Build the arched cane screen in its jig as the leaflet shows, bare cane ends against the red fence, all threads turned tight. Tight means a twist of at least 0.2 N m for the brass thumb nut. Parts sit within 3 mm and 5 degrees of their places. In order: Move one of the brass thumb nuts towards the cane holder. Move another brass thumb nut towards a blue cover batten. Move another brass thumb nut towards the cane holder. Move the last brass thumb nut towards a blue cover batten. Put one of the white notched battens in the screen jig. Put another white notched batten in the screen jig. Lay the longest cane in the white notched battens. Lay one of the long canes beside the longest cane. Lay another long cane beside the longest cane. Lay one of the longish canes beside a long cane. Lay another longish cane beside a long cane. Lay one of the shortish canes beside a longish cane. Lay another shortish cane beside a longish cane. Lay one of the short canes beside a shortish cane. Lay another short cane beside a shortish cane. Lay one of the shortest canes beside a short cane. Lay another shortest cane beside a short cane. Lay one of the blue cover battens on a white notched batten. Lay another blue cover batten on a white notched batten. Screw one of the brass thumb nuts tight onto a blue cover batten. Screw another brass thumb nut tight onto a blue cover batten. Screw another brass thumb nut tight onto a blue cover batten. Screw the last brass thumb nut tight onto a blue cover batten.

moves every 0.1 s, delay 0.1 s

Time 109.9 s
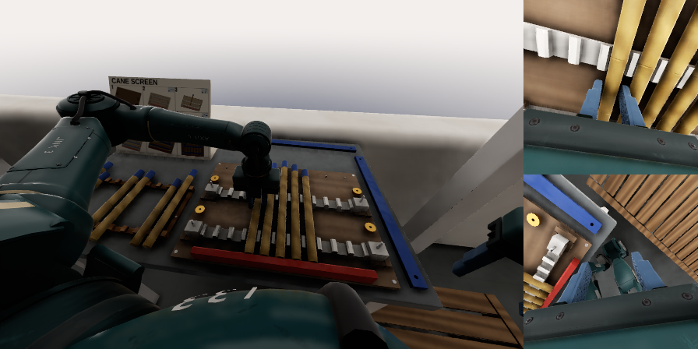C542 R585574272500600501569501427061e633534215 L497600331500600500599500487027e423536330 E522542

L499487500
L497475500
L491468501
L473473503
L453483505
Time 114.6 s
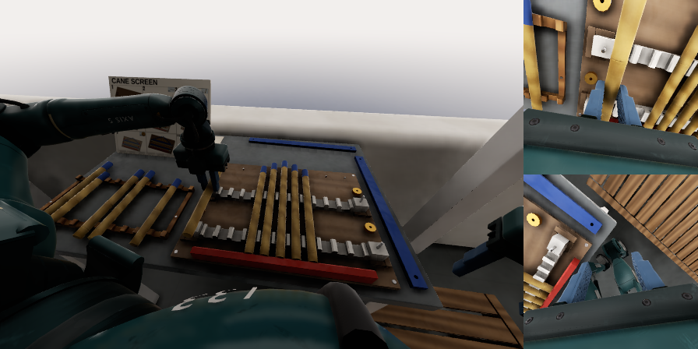C542 R585574272500600501569501427061e633534215 L473585333499600500599501487020e400531317 E522542

L567501493e560492537
L568501494e563492531
L568501494
L568501494
L567501494
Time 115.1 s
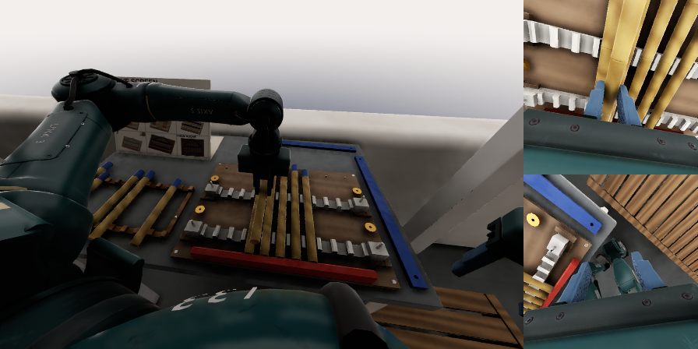C542 R585575272500600501569500427061e633534215 L509585329499600500599501487020e434528332 E522542

L567502494501499499500
L566504494
L557511495
L544517497
L526519500
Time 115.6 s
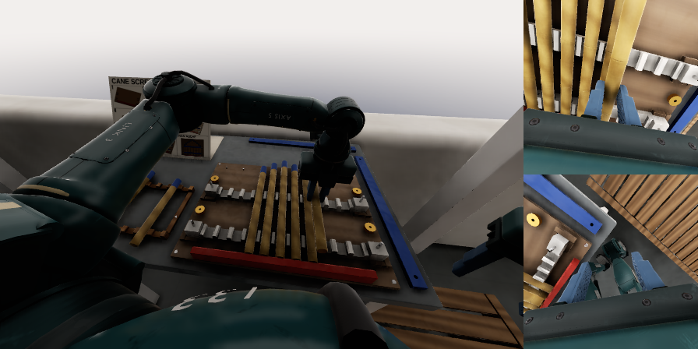C542 R585575272500600501569501427061e633534215 L539589326499600500599501487020e465530332 E522542

L511517501
L503510501
hold
hold
hold
L499504501499500500500
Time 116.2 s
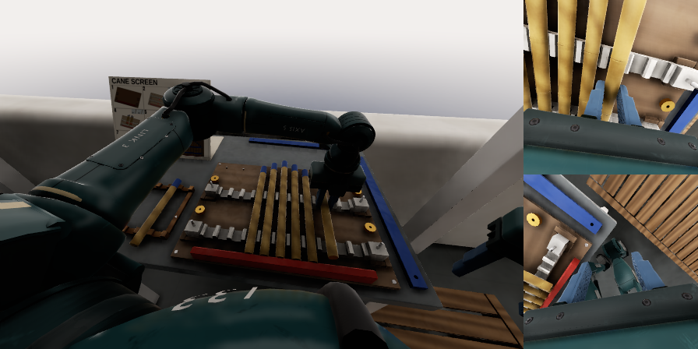C542 R585575272500600501569501427061e633534215 L542594326500600501599500487020e468532332 E522542

L498509501
L499513500499500500500
L500514499
L500512499
L500508499
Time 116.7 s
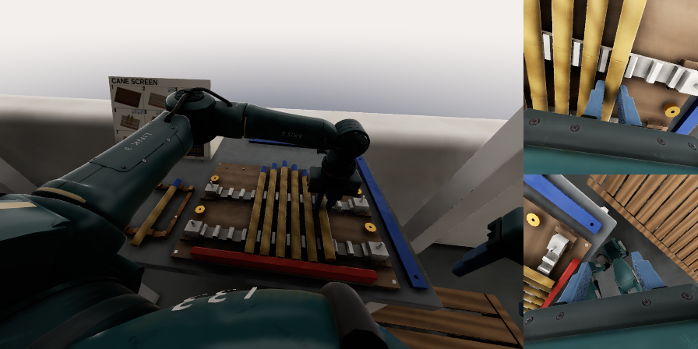C542 R585575272500600501569501427061e633534215 L542599326499600499599500487020e468536332 E522542

L499503497
L499501496
L499500497
L500501498500500500510
L500501499500500500507
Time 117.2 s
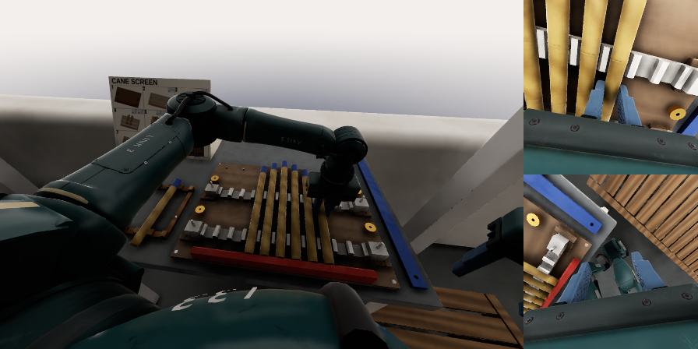C542 R585575272500600501569501427061e633534215 L542600325500600500599500487020e468536332 E522542

hold
hold
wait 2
L500493500
L499485500
L496473501e494482500
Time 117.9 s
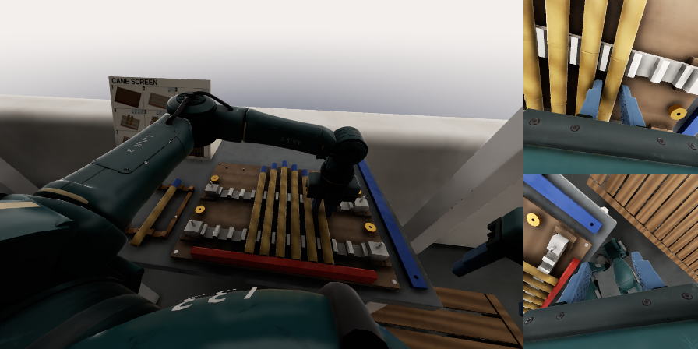C542 R585575272500600501569501427061e633534215 L542599324500600500599500487027e467535332 E522542

L488467502
L468472504
L449484506
L438494508
L435499508
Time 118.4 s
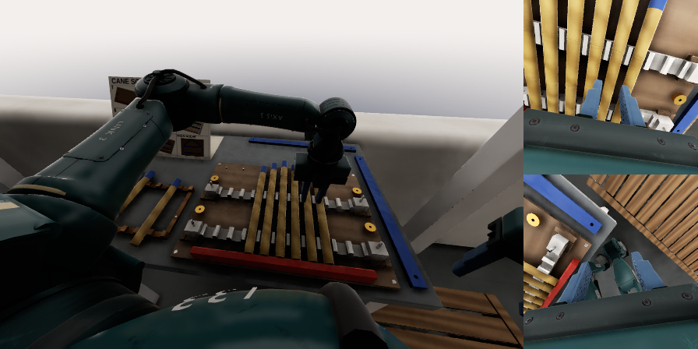C542 R585574272500600501569501427061e633534215 L526586326500600500599500487027e448528334 E522542

L434501508
L434501508
L435501508
L435501508
L435500508e440505468
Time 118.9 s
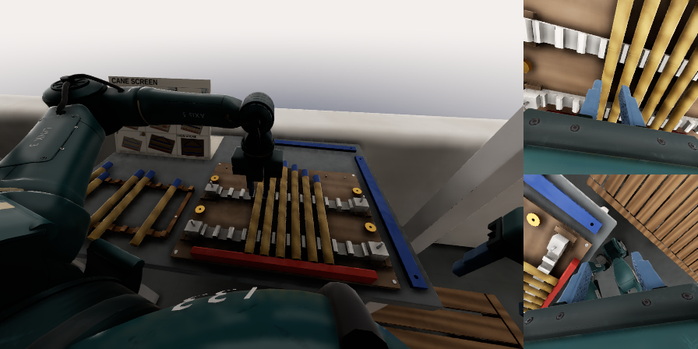C542 R585574272500600501569501427061e633534215 L492587331500600500599500487027e413531325 E522542

L435500508e442505462
L435500508
L435501508
L435500508
L435501508
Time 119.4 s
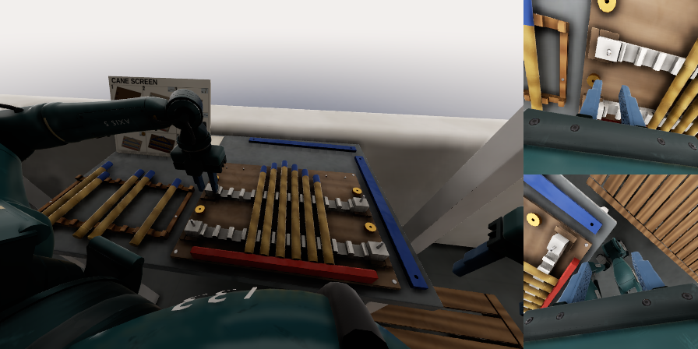C542 R585574272500600501569501427061e633534215 L458586335500600500599500487027e386536303 E522542

L435501508
L435500508
L436500509
L436500509
L435500509e492509470
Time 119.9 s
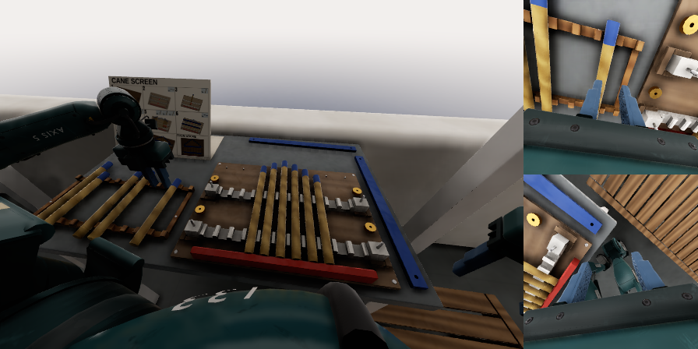C542 R585574272500600501569501427061e633534215 L423587339500600499599500487027e375541280 E522542

L435500508
L435500508
L435500508
L435500509
L435500509e500501499
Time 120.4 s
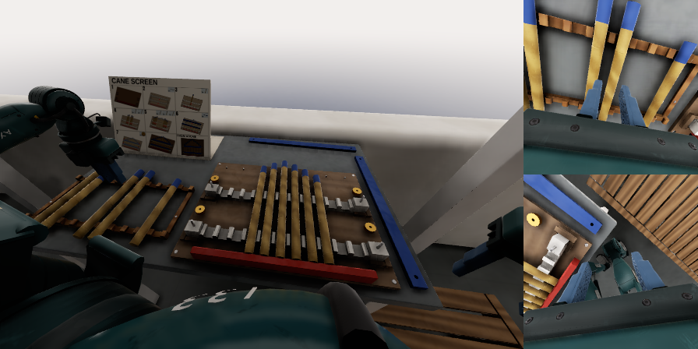C542 R585574272500600501569501427061e633534215 L389587343500600499599500487027e373543271 E522542

L436500509e501502504
L437500509e502500510
L444502508
L454503507
L469505506
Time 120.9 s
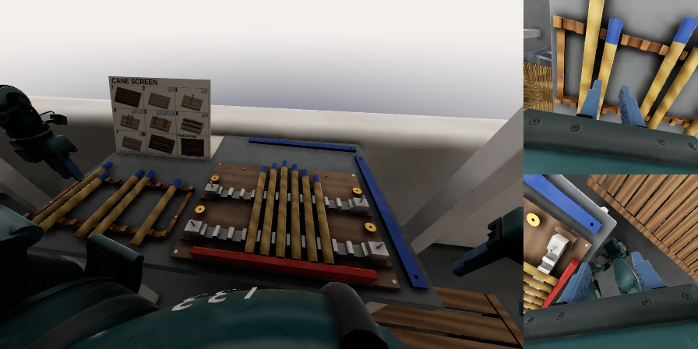C542 R585574272500600501569501427061e633534215 L357587347501600499599499487027e374542275 E522542

L483506505501499501500
L493505503
hold
hold
hold
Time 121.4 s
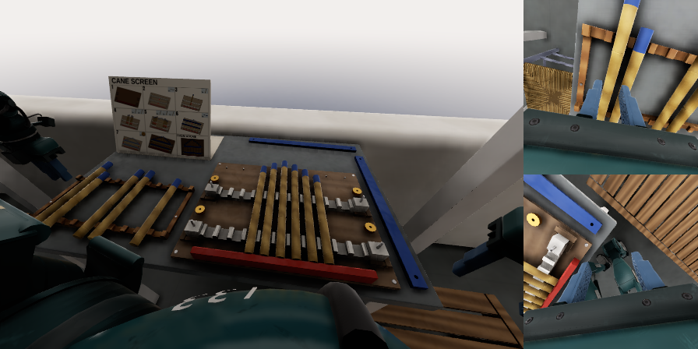C542 R585574272500600501569501427061e633534215 L350589348500600500599500488027e374542277 E522542

L500504500500501500500
L500510500
L501517499
L501522499500501500500
L501523499
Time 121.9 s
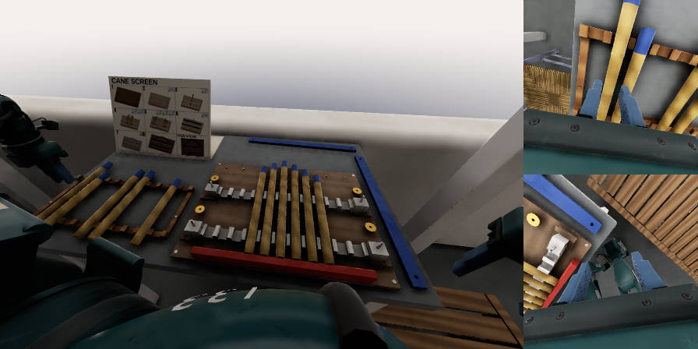C542 R585574272500600501569501427061e633534215 L351595348500600500599500487027e374542277 E522542

L500521500
L500517500
L500512500
L500506500
L500502500
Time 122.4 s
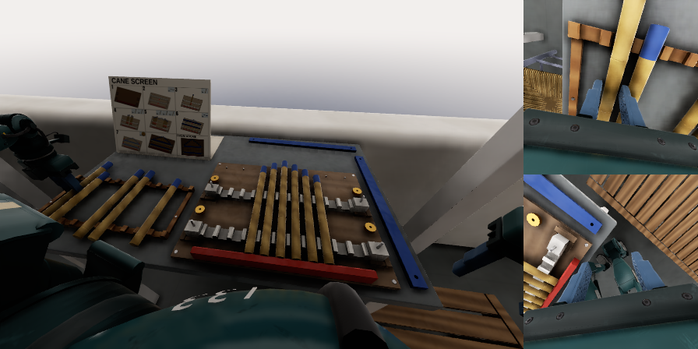C542 R585574272500600501569501427061e633534215 L351604348500600500599500486027e374542277 E522542

hold
L500500500500500500473
hold
hold
hold
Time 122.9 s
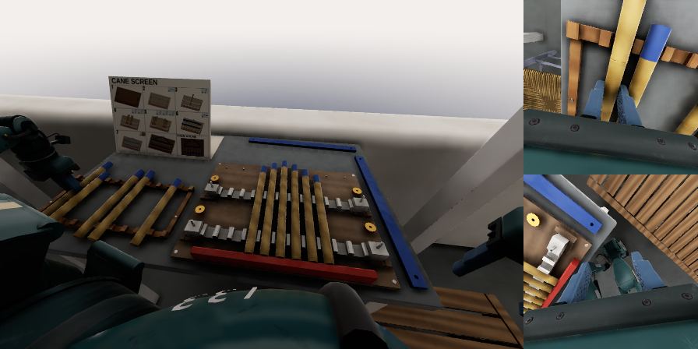C542 R585574272500600501569501427061e633534215 L351604348500600500599500486020e374542277 E522542

hold
hold
L500493500
L501484500
L503470500
L508460499e500503497
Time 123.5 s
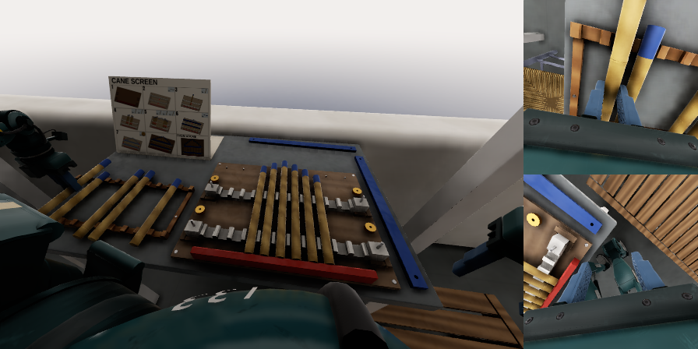C542 R585574272500600501569501427061e633534215 L351597348500600500599500486020e374541276 E522542

L527462497
L547471495
L561485494
L566495493
L569500493e500503498
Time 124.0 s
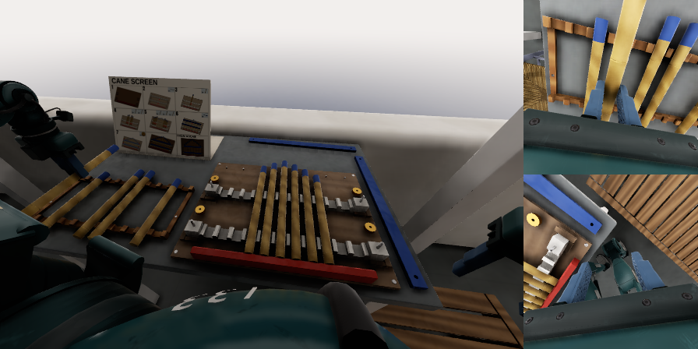C542 R585574272500600501569501427061e633534215 L375584346499600500599501486020e373542271 E522542

L569501492e501503504
L570501492e502500510
L569501493
L570501493
L570501493500499499500
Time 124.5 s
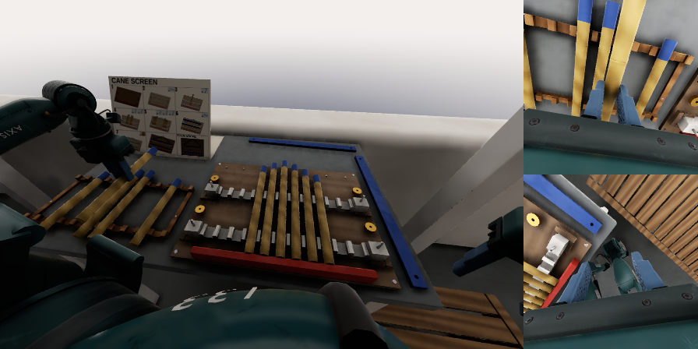C542 R585574272500600501569501427061e633534215 L411584342499600500599501487020e374542278 E522542

L570501492
L569501492
L569501492
L570501493e527488547
L569501493e533486549
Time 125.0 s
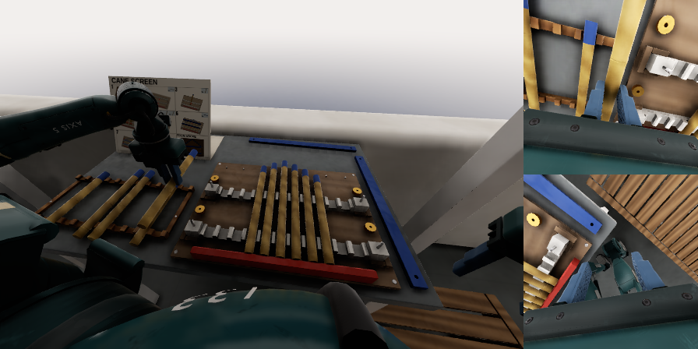C542 R585574272500600501569501427061e633534215 L447584338499600500599501487020e384537299 E522542

L569501493e540484549
L569501492e545487547
L566503493e550490543
L558510494
L546517495
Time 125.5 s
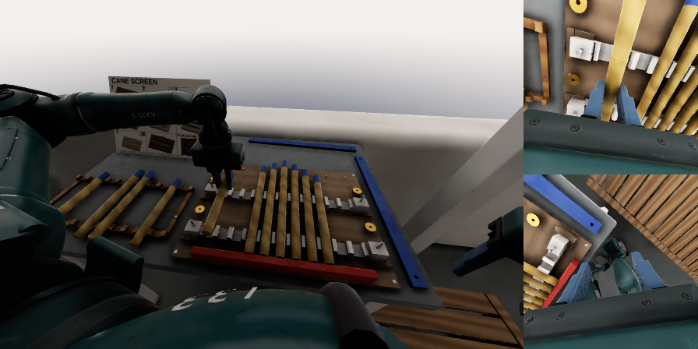C542 R585574272500600501569501427061e633534215 L481586335499600500599501487020e407531322 E522542

L527519497
L512517499
L503510500
hold
hold
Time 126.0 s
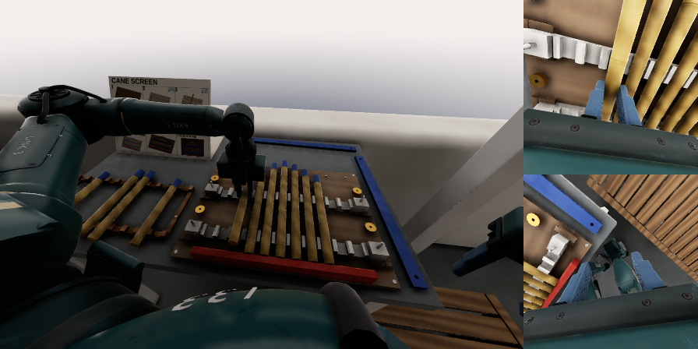C542 R585574272500600501569501427061e633534215 L489593334500600500599500487020e414533326 E522542

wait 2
L500506499
L500511498
L500514498
L500514499
L499512499
